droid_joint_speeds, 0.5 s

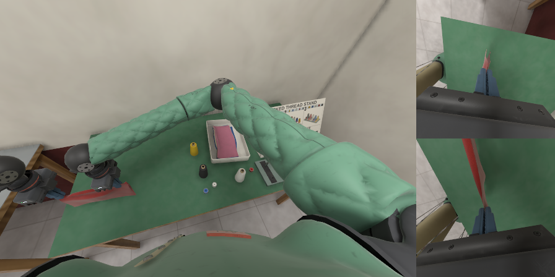R joints 80 -8 -101 106 77 -84 21, 415 337 166, 0 0 -100, 100 8 0, 2. L joints 71 103 -96 135 75 -70 -52, 400 553 167, 0 -1 -100, 100 7 0, 2. Torso joints 791. Base. Head -8 50. Camera 136 -1 745, 63 -10 -77, -14 -99 1

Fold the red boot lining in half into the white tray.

[0.01, 0.06, 0.02, 0.05, 0.01, -0.01, 0.05, 0.96, 0.01, -0.06, 0.04, 0.01, 0.00, -0.05, 0.02, 0.96, 0.000, 0.000, 0.000, -0.002, 0.00, 0.00]
